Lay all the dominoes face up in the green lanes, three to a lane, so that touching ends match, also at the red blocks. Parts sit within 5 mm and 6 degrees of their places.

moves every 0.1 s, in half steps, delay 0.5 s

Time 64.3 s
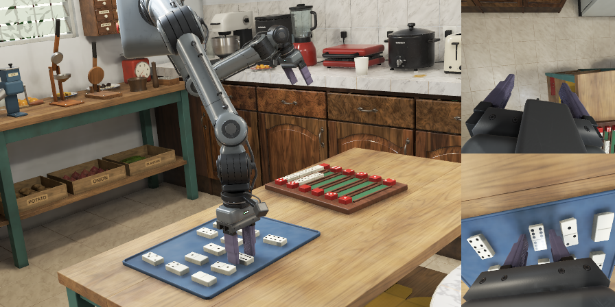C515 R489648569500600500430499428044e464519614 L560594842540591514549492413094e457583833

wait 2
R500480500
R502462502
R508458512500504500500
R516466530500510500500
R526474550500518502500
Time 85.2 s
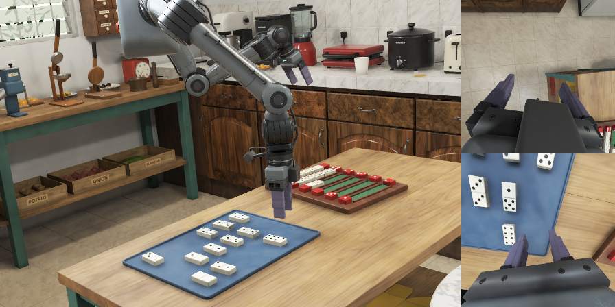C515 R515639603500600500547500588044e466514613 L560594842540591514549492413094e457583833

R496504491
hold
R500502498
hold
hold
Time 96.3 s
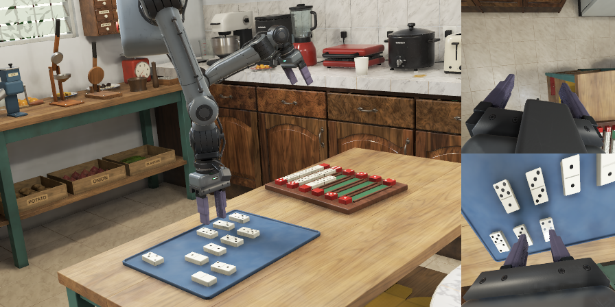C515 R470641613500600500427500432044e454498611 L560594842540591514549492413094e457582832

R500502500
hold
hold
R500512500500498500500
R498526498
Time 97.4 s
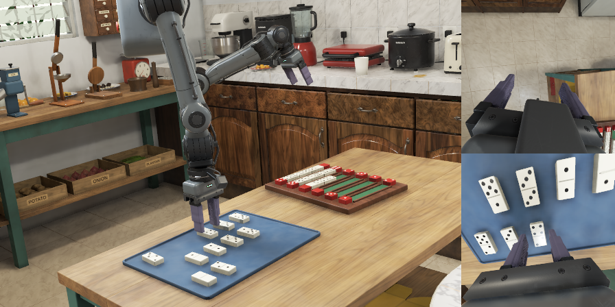C515 R467646610500600500430500429044e456502611 L560594842540591514549492413094e457582832

R500500500500500500464
hold
hold
hold
hold
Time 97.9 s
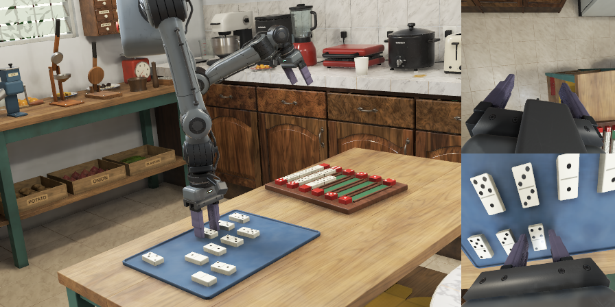C515 R467648610500600500430500429036e456503611 L560594842540591514549492413094e457582832

hold
R500480500
R502462500
R511460506500506500500
R522466521500512500500
R542474535500518502500
R554478544500526502500
R564480554500532502500
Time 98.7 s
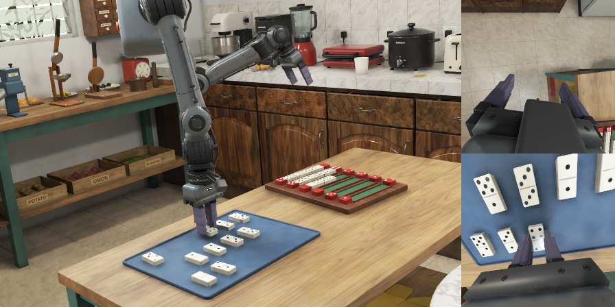C515 R467645611500600500430500429026e456502611 L560594842540591514549492413094e457582832

R567480559498534502500
R573480560498534502500
R573482560500536502500
R573488562500536502500
R571494560500536502500
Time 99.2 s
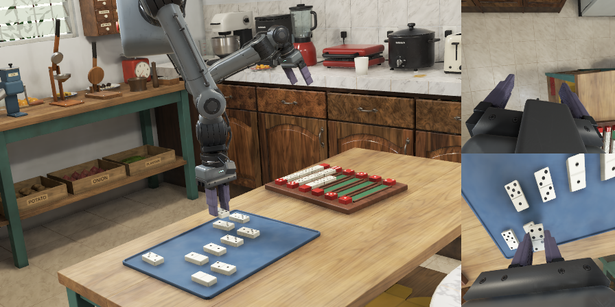C515 R478637619499600499419499442026e453496611 L560594842540591514549492413094e457582832

R573498560500536502500
R573500560500536502500
R573500562499536504500
R571500560499536504500
R573500560500534502500
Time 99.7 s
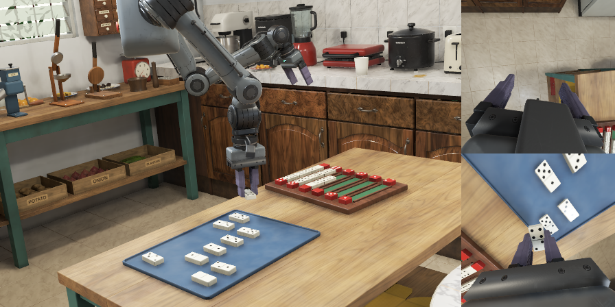C515 R498633636498600499404497472026e459503612 L560594842540591514549492413094e457582833

R571500560500534502500
R573500560500536502500
R573500560500536500500
R573500562502536500500e562534546
R571502560502536502500
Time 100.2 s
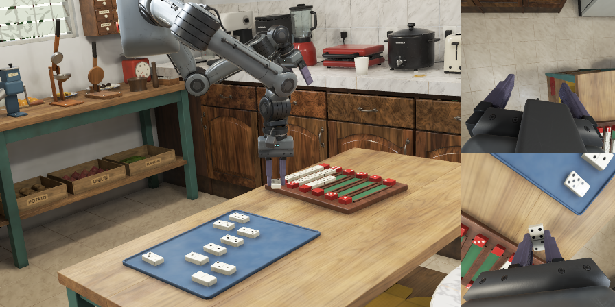C515 R518632653494600499400494507026e473518616 L560594842540591514549492413094e457582833

R573504560500534502500
R573508562500534502500
R571514560502536500500
R572516558502536500500
R564516554500532500500
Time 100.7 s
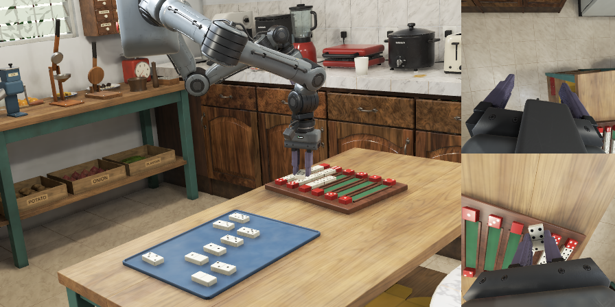C515 R538633670493600502409493540026e489530627 L560594842540591514549492413094e457582833

R557514549500528500500
R544512536502520500500
R532510525502514500500
R518506514500510500500
R507504508
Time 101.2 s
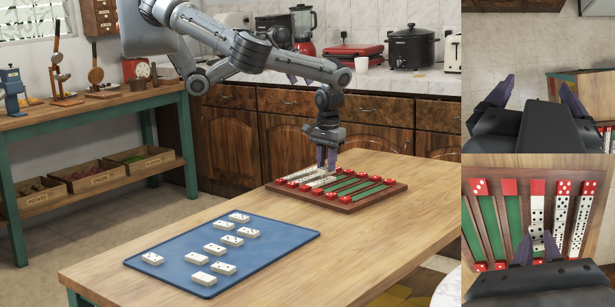C515 R558636686492600506427490568026e505539645 L560594842540591514549492413094e457583833

R504502501
hold
R500500500
hold
hold
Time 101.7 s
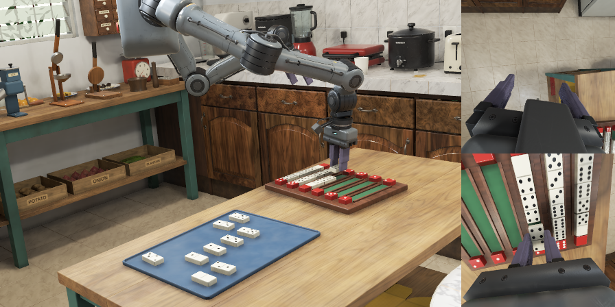C515 R567638694493599508439490579026e512542658 L560594842540591514549492413094e457583833

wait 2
R498514500
R498526500
R498526500
R500516500
R503508496
R505504495498500498500
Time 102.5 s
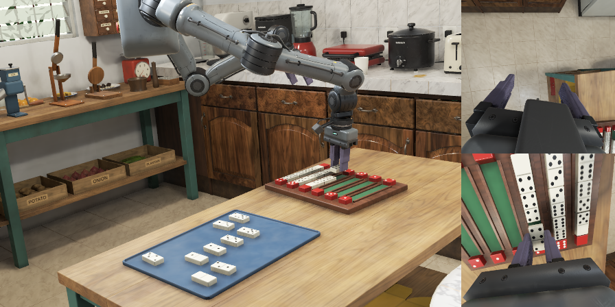C515 R568639694493599508439490579026e512542658 L560594842540591514549492413094e457583833

R502502498491500492500
R500504500484502487500
R500502500488500491500
hold
R500500500500500500500
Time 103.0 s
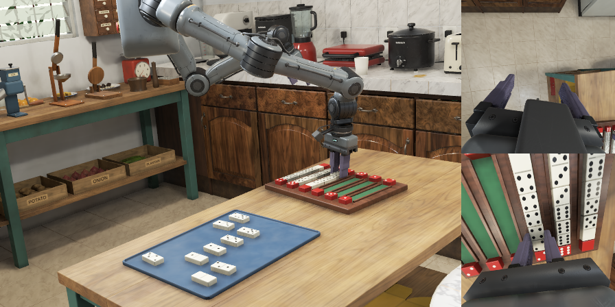C515 R567644694493599508439490578026e512544661 L560594842540591514549492413094e457583833

hold
R500500500500500500510
R500500500500500500508
hold
hold
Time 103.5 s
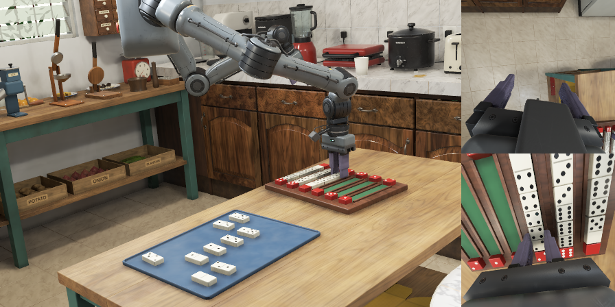C515 R568645694500600499439500579026e511545659 L560594842540591514549492413094e457583833

hold
hold
R500498500500500500510
R500482500
R498464498
R493460486500504500500
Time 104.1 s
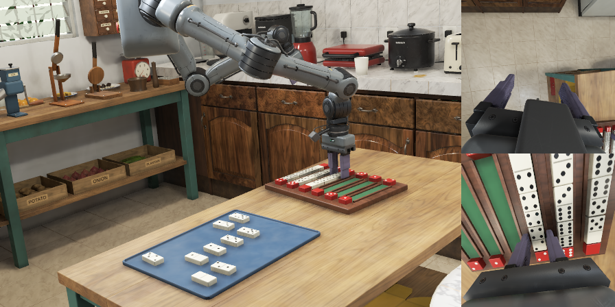C515 R568645694500600499439500579034e511545659 L560594842540591514549492413094e457583833

R481468474500508500500e486480458
R467482452500514500500
R458494436500518498500
R448500426502520498500
R441502418502522500500
R442500414500524498500
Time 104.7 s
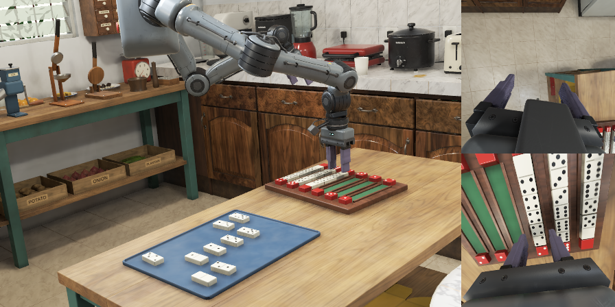C515 R567638693500600499440500580044e510543655 L560594842540591514549492413094e457583833

R442500414500524498500
R440500414502524498500
R442500416502524498500
R442500414500524498500
R442500416500524498500
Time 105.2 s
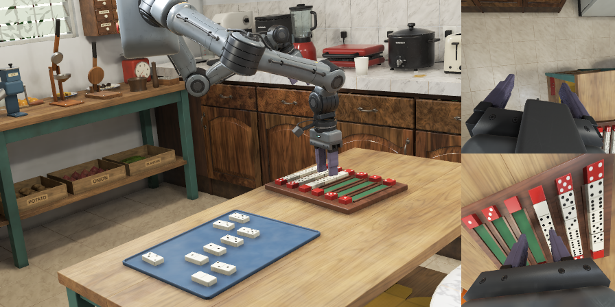C515 R554636675501600500454500589044e498538637 L560594842540591514549492413094e457583833

R442500416500524498500
R442500414500524498500
R442500414500524498500
R440500414500524498500
R440500416500524498500
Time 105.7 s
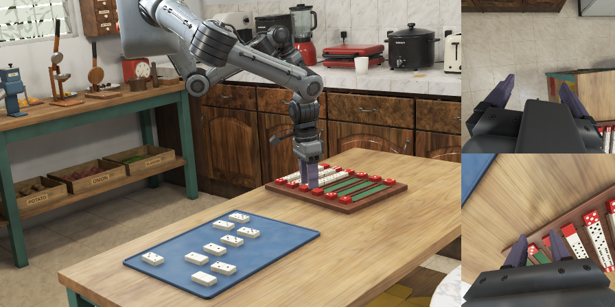C515 R538636651503600500476501597044e480528621 L560594842540591514549492413094e457583833

R442500416500524498500
R442500416500524498500
R440500414500524498500
R440498414500524498500
R442498414500524498500
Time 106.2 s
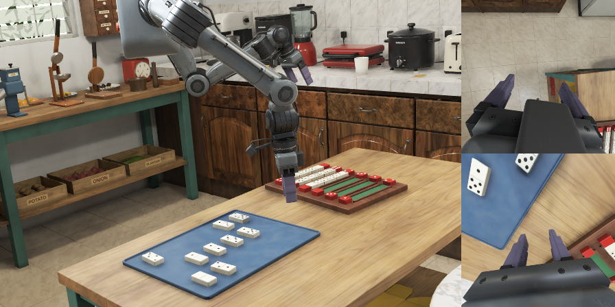C515 R520636625505600499502501600044e465512613 L560594842540591514549492413094e457583833

R442500414498524498500
R442500416498524500500
R442500416498524500500
R442500414498524498500
R442504414500524498500
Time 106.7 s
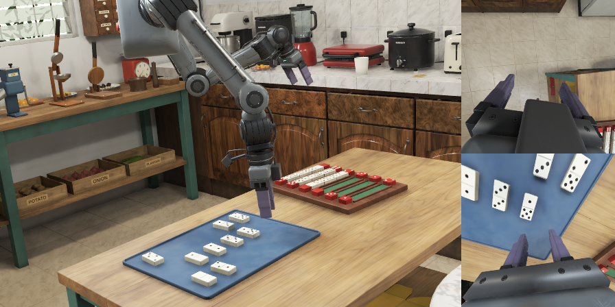C515 R505636604506600499523500597044e460503612 L560594842540591514549492413094e457583833

R440508414500524498500
R442512416498524498500
R442516416498524498500
R446518423498522498500
R453516433498518500500
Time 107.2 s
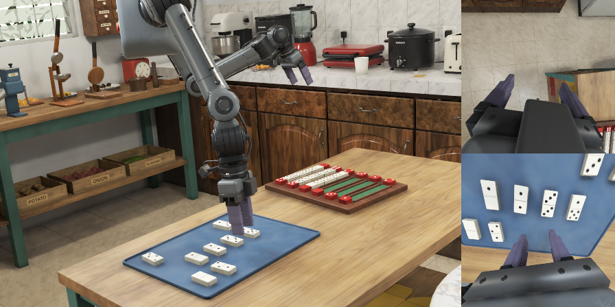C515 R489636580507600496545500589044e458500612 L560594842540591514549492413094e457583833

R466514448498514500500
R475510464498510500500
R486506481498506500500
R494504491
R497502495
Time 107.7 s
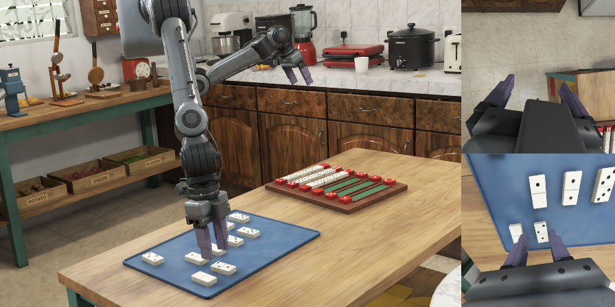C515 R473639557508600494564500577044e459511612 L560594842540591514549492413094e457583833

hold
R500502500
hold
hold
hold
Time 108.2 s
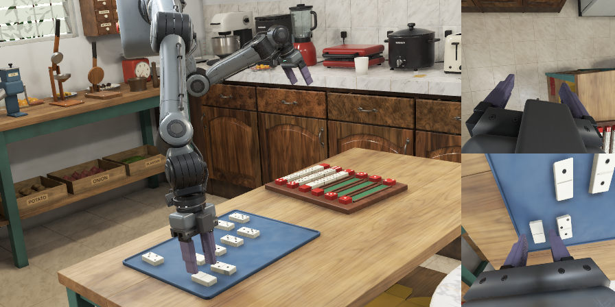C515 R467642548507599492570500571044e458521613 L560594842540591514549492413094e457583833

R504512499
R507526497
R504528501
R500520500500500500460
R500510498500500500460
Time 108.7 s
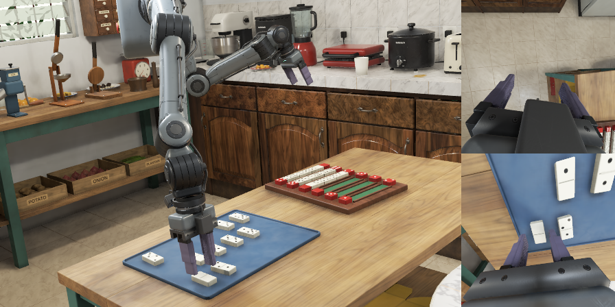C515 R467642548507599492570500571044e458521613 L560594842540591514549492413094e457583833

R500504500500500500460
hold
R500500500500500500461
hold
hold
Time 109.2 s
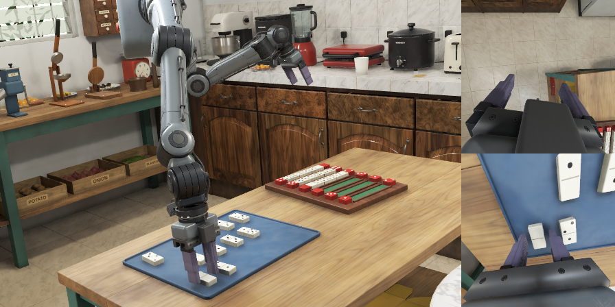C515 R468648547507599492570500571044e458529615 L560594842540591514549492413094e457583833

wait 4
R502480498
R504462501
R510458510500496500500
R519468528502490500500
R533474550502484500500
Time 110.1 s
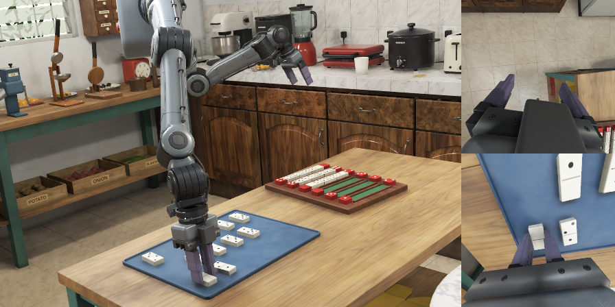C515 R468648548507599492570500571026e457530615 L560594842540591514549492413094e457583833

R546478565502478498500
R555480577502474498500
R560480584502472500500
R564478587502470500500
R563480589504470499500
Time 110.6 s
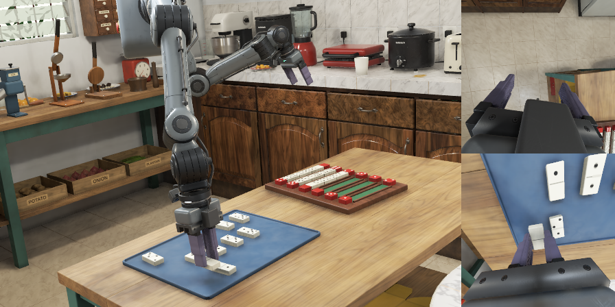C515 R472639554508599493565500576026e459512612 L560594842540591514549492413094e457583833

R562486586504470499500
R562492586502470498500
R563496589502470498500
R564500587502470500500
R564502587502470500500
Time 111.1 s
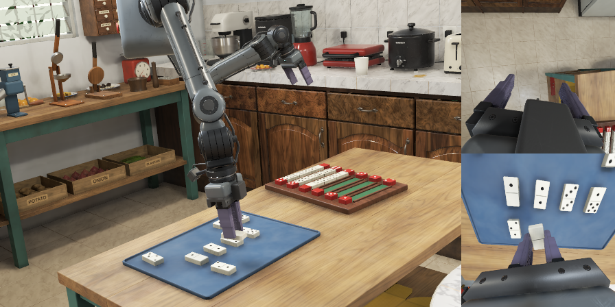C515 R487633574510599497544498590026e457500612 L560594842540591514549492413094e457583833

R562500586502472500500
R562500586504472501500
R564500587504470501500
R564500587502470500500
R562500586502470500500
